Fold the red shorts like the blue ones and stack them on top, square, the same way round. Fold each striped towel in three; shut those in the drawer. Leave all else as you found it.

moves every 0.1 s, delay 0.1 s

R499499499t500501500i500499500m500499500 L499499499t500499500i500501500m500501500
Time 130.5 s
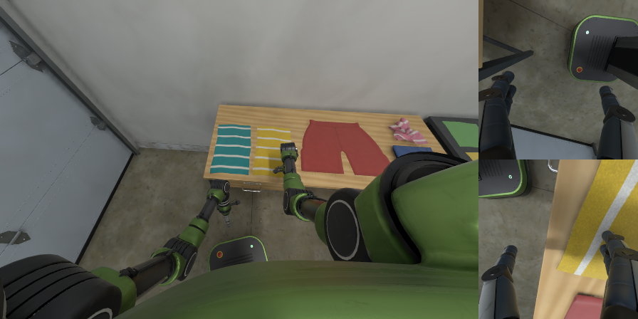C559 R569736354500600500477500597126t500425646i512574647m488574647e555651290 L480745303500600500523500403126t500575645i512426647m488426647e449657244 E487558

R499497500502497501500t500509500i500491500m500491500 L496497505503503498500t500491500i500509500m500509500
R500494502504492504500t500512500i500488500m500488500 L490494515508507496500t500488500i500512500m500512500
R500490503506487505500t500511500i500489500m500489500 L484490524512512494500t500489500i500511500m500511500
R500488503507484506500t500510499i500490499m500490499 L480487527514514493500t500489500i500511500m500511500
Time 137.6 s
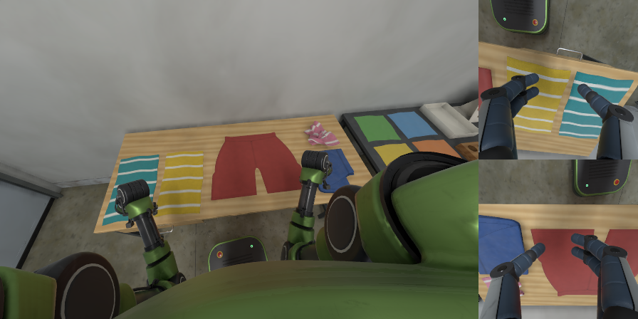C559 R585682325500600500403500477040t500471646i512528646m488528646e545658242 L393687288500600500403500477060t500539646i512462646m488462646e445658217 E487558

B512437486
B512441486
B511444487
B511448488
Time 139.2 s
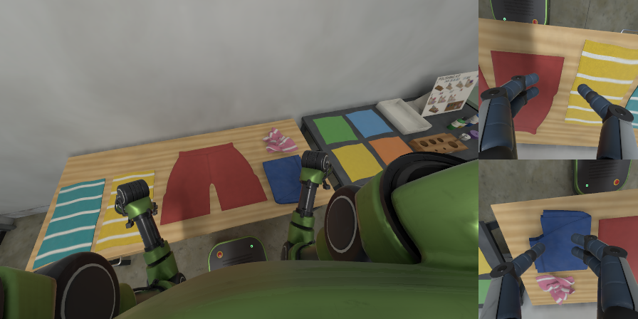C559 R585682325500600500403500477040t500471646i512528646m488528646e548658243 L393687288500600500403500477060t500539646i512462646m488462646e448658219 E487558

hold
hold
hold
hold
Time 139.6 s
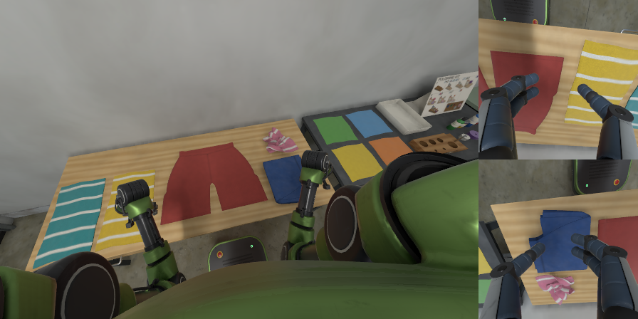C559 R585682325500600500403500477040t500471646i512528646m488528646e549658243 L393687288500600500403500477060t500539646i512462646m488462646e448658219 E487558

hold
hold
B500501498
B499502492
B497505484
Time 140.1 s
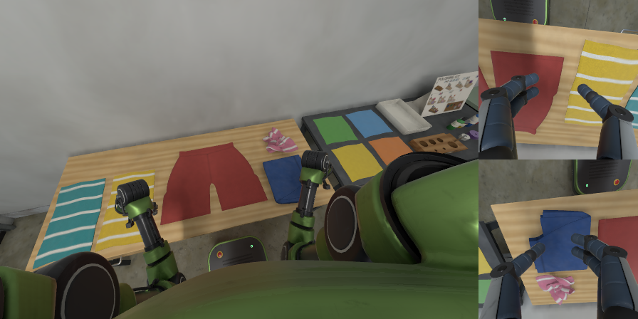C559 R585682325500600500403500477040t500471646i512528646m488528646e548658243 L393687288500600500403500477060t500539646i512462646m488462646e448658219 E487558

B495509474
B493512465
B491515456
B490517448
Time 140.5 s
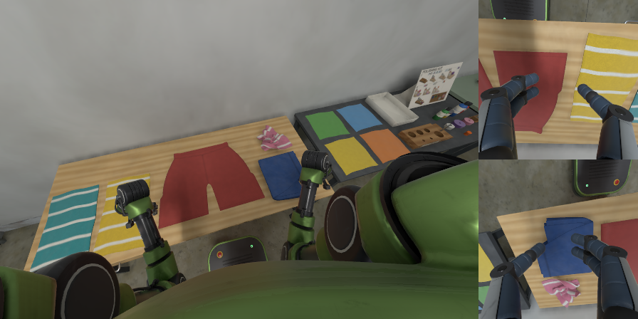C559 R585682325500600500403500477040t500471646i512528646m488528646e548658243 L393687288500600500403500477060t500539646i512462646m488462646e447658219 E487558

B490520441
B489522435
B487524429
B487525424
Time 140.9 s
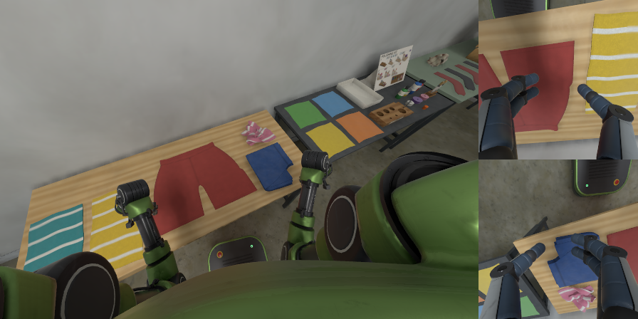C559 R585682325500600500403500477040t500471646i512528646m488528646e548658244 L393687288500600500403500477060t500539646i512462646m488462646e447658219 E487558

B487526421
B486527419
B485528417
B486528417
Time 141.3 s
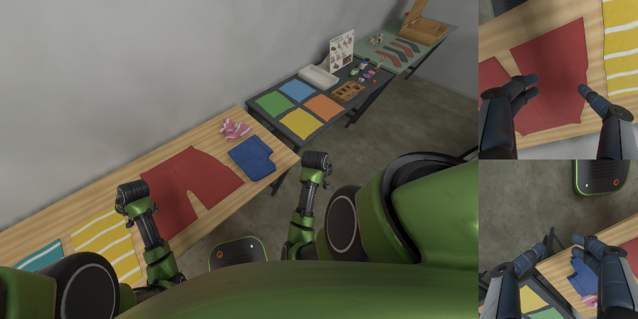C559 R585682325500600500403500477040t500471646i512528646m488528646e548658244 L393687288500600500403500477060t500539646i512462646m488462646e448658219 E487558

B486527418
B486526420
B487526423
B488525428
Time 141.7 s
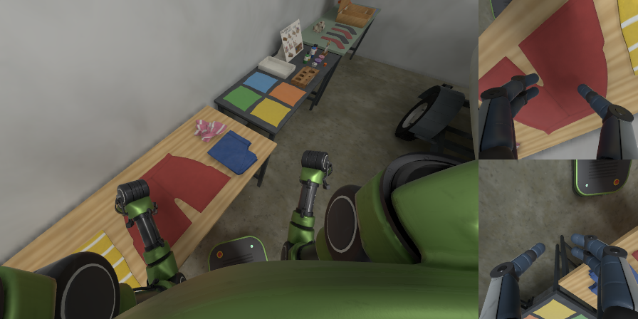C559 R585682325500600500403500477040t500471646i512528646m488528646e548658244 L393687288500600500403500477060t500539646i512462646m488462646e448658220 E487558

B488522433
B489520439
B490518446
B492515454
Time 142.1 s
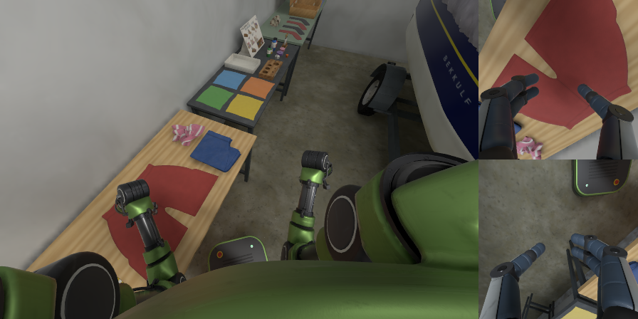C559 R585682325500600500403500477040t500471646i512528646m488528646e549658244 L394687288500600500403500477060t500539646i512462646m488462646e448658220 E487558

B493512462
B495509471
B496506481
B498503490
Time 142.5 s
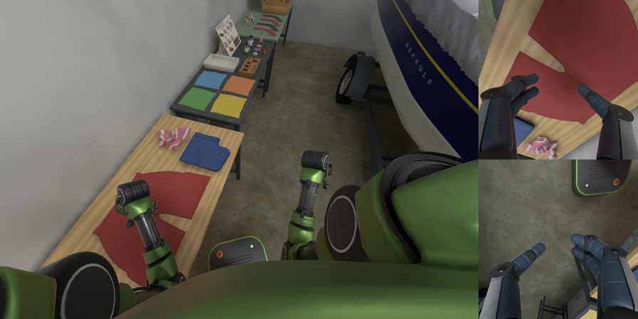C559 R585682325500600500403500477040t500471646i512528646m488528646e549658244 L394687288500600500403500477060t500539646i512462646m488462646e448658220 E487558

hold
hold
hold
E510499
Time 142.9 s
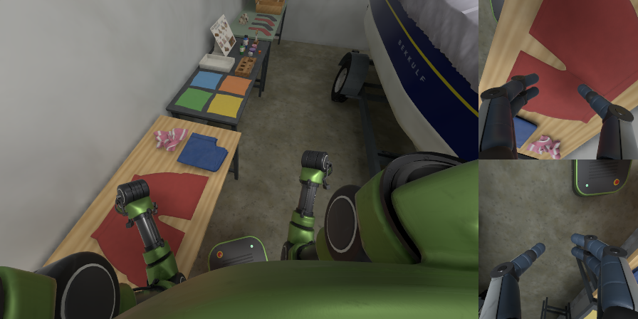C559 R585682325500600500403500477040t500471646i512528646m488528646e548658244 L393687288500600500403500477060t500539646i512462646m488462646e448658220 E487558

E534497
E567494
E600492
E622490
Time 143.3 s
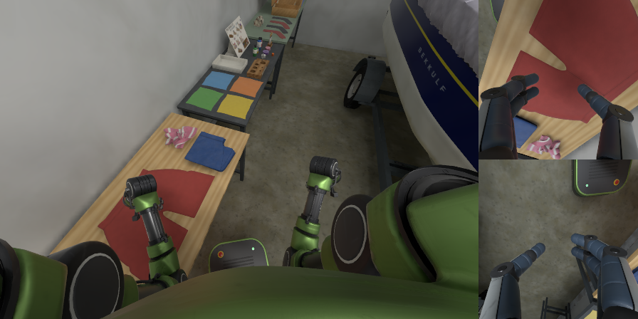C559 R595682315500600500401500489040t500471646i512528646m488528646e550658238 L401688300500600500401500489060t500539646i512462646m488462646e447658225 E494558

E628489
E617490
E590492
E555495
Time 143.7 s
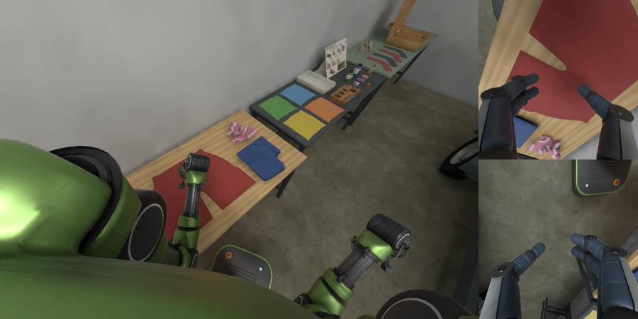C556 R625683256500600500408500539040t500471646i512528646m488528646e548659211 L449688339500600500408500539060t500539646i512462646m488462646e452659251 E523555

hold
hold
hold
hold
